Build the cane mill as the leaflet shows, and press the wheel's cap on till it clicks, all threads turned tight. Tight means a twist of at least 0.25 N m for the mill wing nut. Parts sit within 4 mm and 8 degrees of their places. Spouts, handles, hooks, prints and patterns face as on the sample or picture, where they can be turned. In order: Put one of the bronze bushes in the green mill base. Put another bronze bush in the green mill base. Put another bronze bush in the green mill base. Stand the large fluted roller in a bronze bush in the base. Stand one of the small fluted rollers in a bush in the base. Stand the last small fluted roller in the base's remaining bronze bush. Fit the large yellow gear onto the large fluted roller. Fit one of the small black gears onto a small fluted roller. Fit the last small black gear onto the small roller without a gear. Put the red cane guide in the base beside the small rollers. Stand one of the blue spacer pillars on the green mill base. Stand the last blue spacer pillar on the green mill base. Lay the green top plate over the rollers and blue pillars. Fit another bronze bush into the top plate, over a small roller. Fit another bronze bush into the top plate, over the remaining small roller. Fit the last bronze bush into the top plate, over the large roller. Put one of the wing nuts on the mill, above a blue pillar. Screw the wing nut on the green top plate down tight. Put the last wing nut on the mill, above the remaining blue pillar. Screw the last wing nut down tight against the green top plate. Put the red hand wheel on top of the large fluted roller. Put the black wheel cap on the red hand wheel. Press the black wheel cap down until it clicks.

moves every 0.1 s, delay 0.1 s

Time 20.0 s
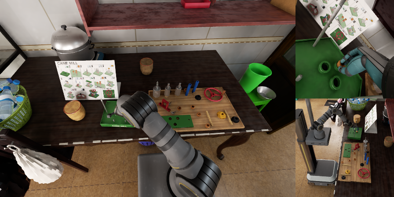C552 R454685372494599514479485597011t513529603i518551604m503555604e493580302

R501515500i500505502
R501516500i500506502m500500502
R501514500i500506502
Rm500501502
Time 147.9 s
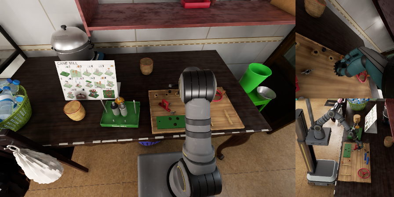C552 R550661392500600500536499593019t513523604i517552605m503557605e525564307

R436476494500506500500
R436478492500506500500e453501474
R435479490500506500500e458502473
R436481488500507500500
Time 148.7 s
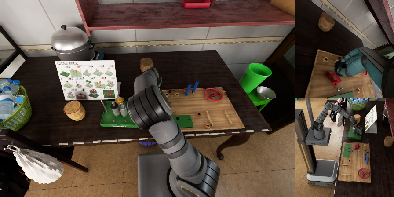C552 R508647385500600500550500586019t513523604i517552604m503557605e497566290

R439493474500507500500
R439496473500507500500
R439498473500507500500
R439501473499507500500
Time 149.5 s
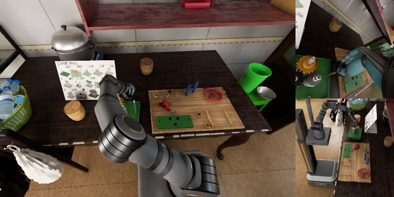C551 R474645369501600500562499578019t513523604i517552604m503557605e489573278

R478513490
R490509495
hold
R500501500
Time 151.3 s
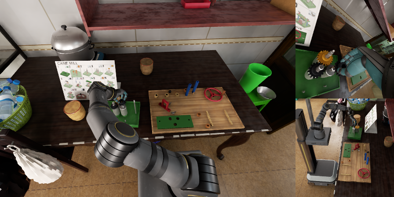C551 R464650365500600500566500575018t513524604i518552605m503557605e485579278

R499501504498514499500
R499502505498515499500
R500503503498511499500
R500505502
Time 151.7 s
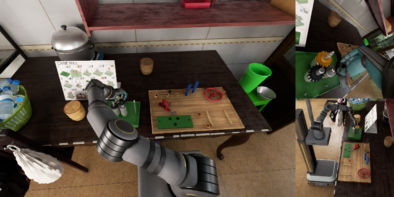C551 R464650366501600498575500566018t513524604i518552605m503557605e484583282

R501506501
R501506500500501500500
R501506500
R501506500
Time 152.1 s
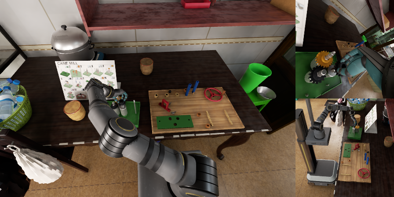C551 R464653366502600497578500562018t513524604i518552605m503557605e484586285

R501506500
R501506501
R501506500
R501506500m501490496
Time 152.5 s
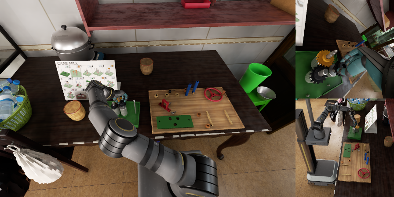C551 R464655366502600497579500562018t513524604i518552605m503557605e484587285

R501506500
R501506500
R501506500
R501506500
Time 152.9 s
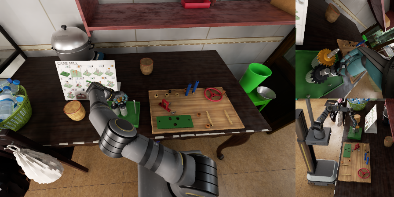C551 R464657366502600497579500562018t513523604i518552605m503557605e483588285

R501506500
R501506500
R501506500
R501506500
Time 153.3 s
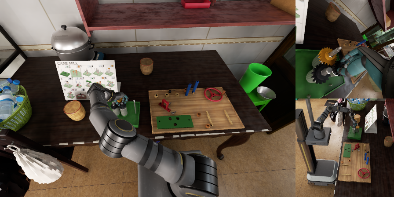C551 R464659366502600497579500562018t513523604i518552605m503557605e483589285

R501506500
R501506500
R501504500
R501503501
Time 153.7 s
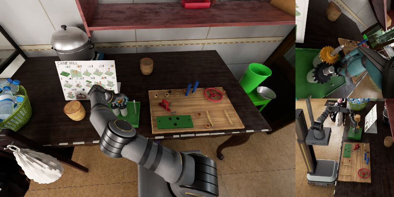C551 R464662366502600497579500562018t513523604i518552605m503557605e483590285

hold
hold
R501500500
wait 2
Rt501510497i499495498m501495498
Rt499500500i500499500m500499500
R501499500t500499500i500501500m500501500
Rt500499500i500502500m500502500
R501498500t500499500i500503500m500502500
R501497500t500498500i500503500m500503500
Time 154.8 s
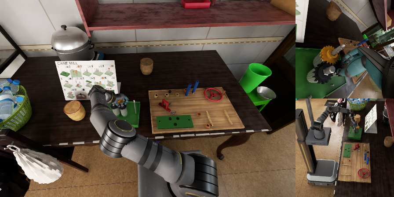C551 R463662366502600497579500562023t513521604i518554605m503560605e483590286

R501493500t500493500i500509500m500506500
R501489501t500494500m500505500
R502480501t500496500m500502500
R505472502
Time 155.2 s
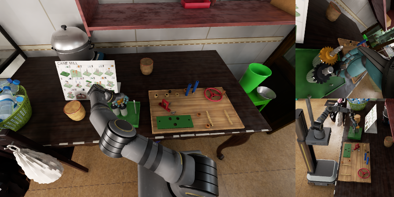C551 R464659366502600497579500562035t512515604i518562605m503565605e483589285

R514466503500499500500
R526466505500498500500
R540472508501497500500
R551480511501497500500e512473491
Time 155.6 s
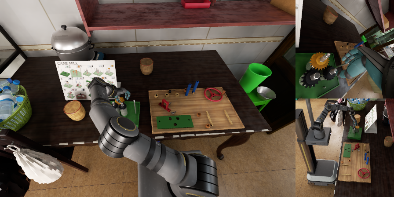C551 R470648368501600498578500563036t512515604i518563605m503564605e486580283

R559490513501497500500e512477494
R562498514500497500500
R563506514500496500500
R563512514500496500500
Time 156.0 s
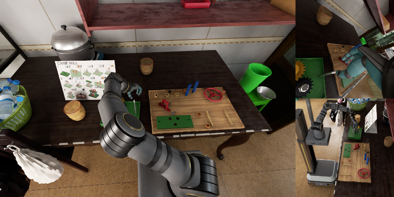C551 R487646372501600498575500566036t512515604i518563605m503564605e489574282

R562518514501496500500
R560523514501497500500
R559526514501497501500
R558528514501497501500
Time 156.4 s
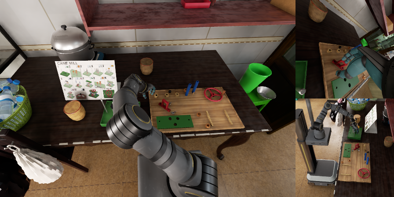C551 R510653377501600499572500569036t512515604i518563605m503564605e494570288

R557530514501496501500
R555530513501497500500
R549529511501497500500
R540527509
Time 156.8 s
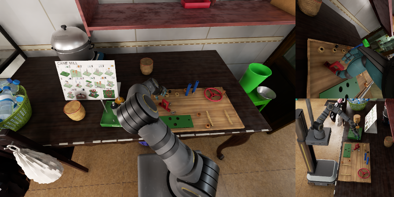C552 R521664380501600500570500571036t512515604i518563605m503564605e493573294

R527521506
R516515504500499500500
R507508502
hold
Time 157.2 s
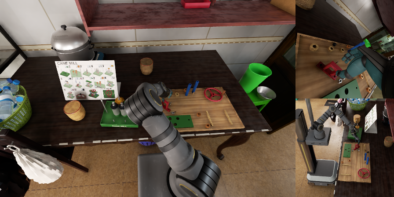C552 R530671382501600500569500573036t512515604i518563605m503564605e496576302

hold
hold
hold
hold
R500500500
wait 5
R500503500t500504500i500496500m500496500
R500508500500500501500t501511498i499494499m500497499
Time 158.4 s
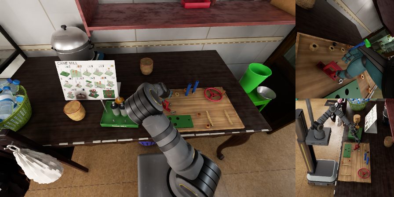C552 R530671382501600500569500573036t512515604i518563605m503564605e497576302

R500513500t500502500i500499500m500498500
R501517501t501507499i500497500m500498500
R501516501t501517495i500489498m500493499
R501513500t500501500i500499500m500499500
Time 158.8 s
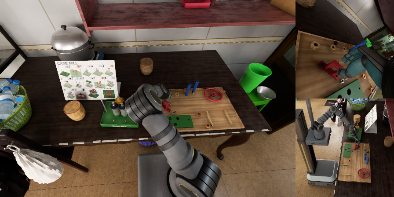C552 R530675382500600500569500573027t513521604i518560605m503561605e496578304

R500508500t499495501
Rt499488503i500506502
Rm500501501
Rt500497501
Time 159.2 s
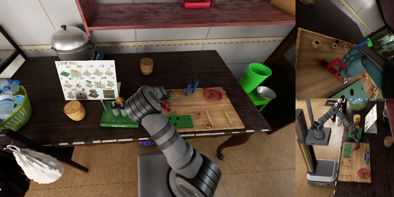C552 R530679382500600500569500573026t512521604i518559605m503559605e496580305

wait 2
Rt500508500i500493500m500494500
hold
Ri500492499m500494499
Rt500506499i500492499m500494499
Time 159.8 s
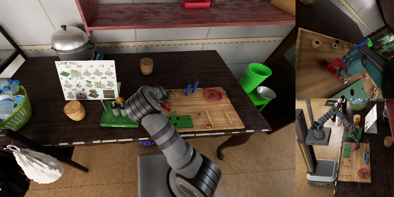C552 R530679382500600500569500573019t512523605i518555606m503556606e496580305

Rt500506500i500493500m500494500
Rt500501500i500499500
Rt501507498i499496498m500500499
Rt502517493i499490495m500497497
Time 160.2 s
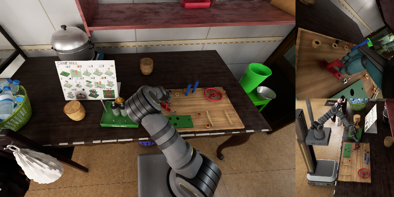C552 R530678383500600500569500573012t512526606i518550606m503551606e496580305

Rt503527488i499484493m501494496
Rt503527488i499483492m501492496
Ri499482492m501491496
hold
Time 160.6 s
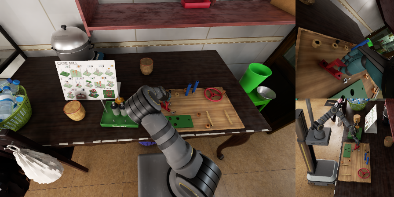C552 R530679382500600500569500573010t512529604i518550605m504552605e496580305

Rt504525489
Ri497483493
hold
hold
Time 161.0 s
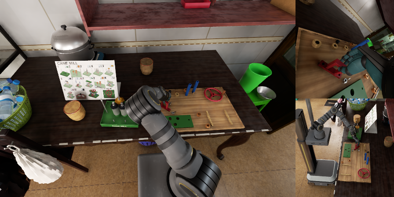C552 R530679382500600500569500573010t512528604i520549605m504552605e496580305

R501496500
R500493500
R497488498500499500500
R491484495500498500500
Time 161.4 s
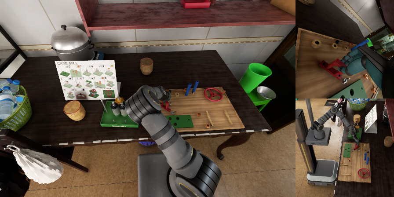C552 R530678382500600500569500573010t512528604i518550605m504551605e496580305

R478482488500496500500
R465482480500494500500
R455483472500493500500
R450484465500491500500
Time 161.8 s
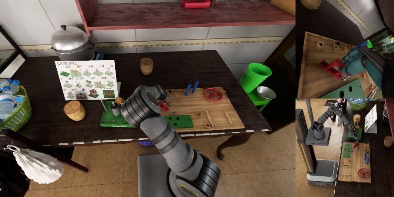C552 R522672378500600500565500576010t512528604i518550605m504551605e492575295

R449484460500491500500
R449483458500490500500
R448484457500489500500
R447486459500488500500
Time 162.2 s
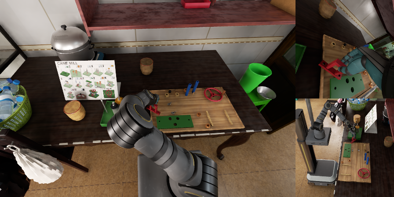C551 R511666368500600501557499582010t512528604i518550605m504551605e493569284

R445489463499486500500
R442491468499484500500
R439494474499481500500
R436497481500479500500
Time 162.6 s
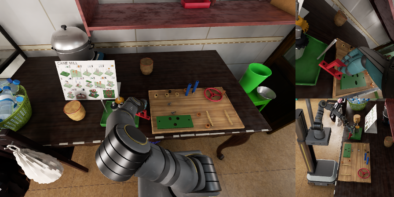C551 R490661354500600500542500591010t512528604i518550605m504551605e492566266

R434500489500478500500
R435501497500478501500
R441504503500480501500
R452507507500483501500t505525488
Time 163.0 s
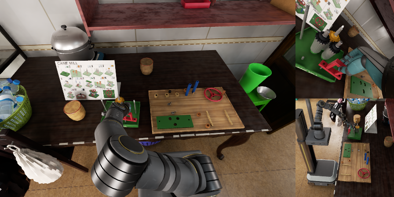C551 R471661350500600501521499598010t512528604i518550605m504551605e491568265

R468509507500488500500
R482508505
R493505502
R498502501500499501500
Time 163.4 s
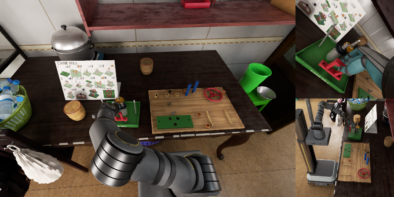C551 R458664352501600501505499600010t513529604i518550606m504551605e489571268

hold
hold
hold
hold
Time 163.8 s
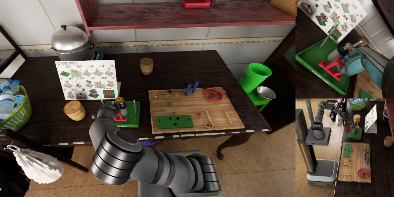C551 R457665352500600501504499600010t513529604i518550606m504551605e488572269

hold
hold
R502499501
Rt504524490i499482492
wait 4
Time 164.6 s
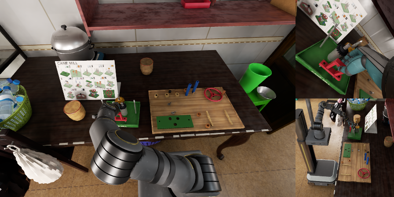C551 R457665352500600501504499600010t513528604i517550605m504551605e488571269

hold
hold
R501500500500499501500
R501502501
R502504501501498502500t502525489
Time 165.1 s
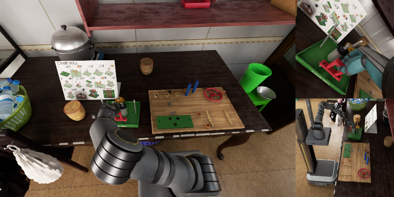C551 R457665352499600501504499600010t514528604i517550605m504551605e488571269

R502505501501498502500
R502506501
R502506500
R501506500500500501500
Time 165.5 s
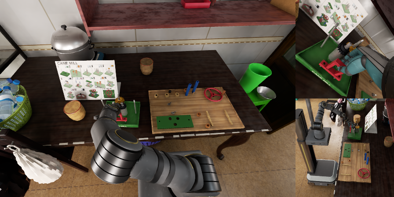C551 R458667352498600502502499600010t513528604i517550605m504551605e488572269

R501506500
R501506501
R501506501
R501506500
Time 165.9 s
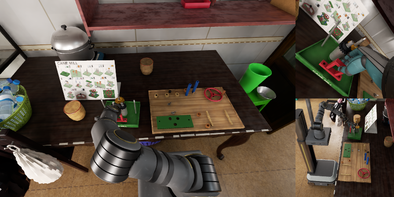C551 R458669352497600502502499600010t513528604i517550605m504551605e487573270

R501506500
R501506500
R501506501
R501505501
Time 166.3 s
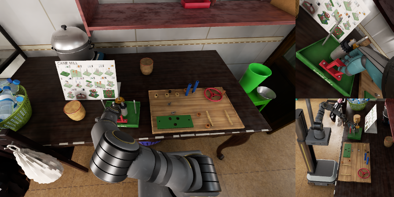C551 R458671352497600502502498600010t513528604i517550605m504551605e486574270

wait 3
Rt502519493i500486494m500494497
Rt500507498i500495498m500498499
R501499501t500499500i500501500m500501500
R501498501t500499500i499501500m500501500
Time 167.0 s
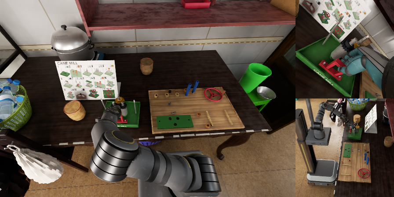C551 R458672352497600502502498600012t513527604i518551605m504551605e486575270

Rt500498500i499502500m500502500
R501497500t500498500i499502500m500502500
R501493500t500497500i500503500m500504500
R502487500
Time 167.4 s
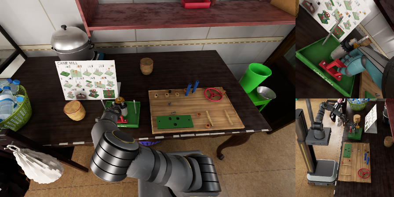C551 R458672352497600502502499600016t513525605i517553606m504553605e486575270

R507474500500501500500t500499500m500503500
R513462500500503500500m500502500
R523454502500504500500
R532452507499505499500m500499500
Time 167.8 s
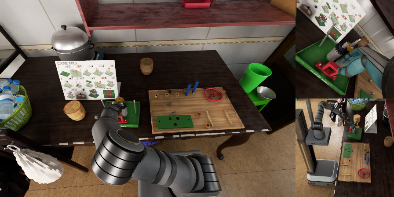C551 R460663352497600502504498600020t513523605i517555606m504556605e489570269

R541457515499506499500
R548464524499507499500m499499500
R552472532500507499500
R555479536500506499500
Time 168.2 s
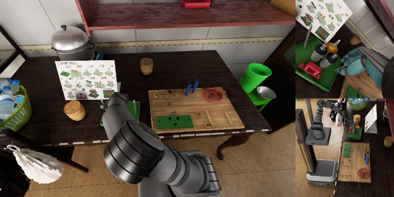C551 R473649357498600501510499599019t513523605i517555606m504555605e498560269

R556486538500505499500
R558492538500505500500
R560496537500505500500
R561498536500504500500
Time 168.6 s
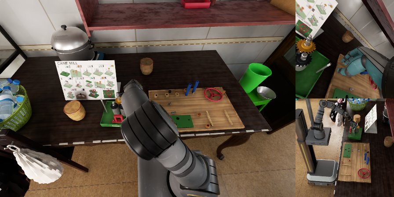C551 R492645369498600501516499599019t513523605i517555606m503555605e505556277

R561500535500504499500
R562502534500504499500
R562505533
R563507532500503500500
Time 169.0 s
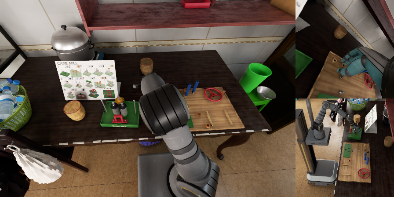C552 R507647380499600501522499598019t513523605i517555606m503555605e508557287

R563508532500503500500
R563508531500503500500
R563508531500503500500
R564508531500503500500
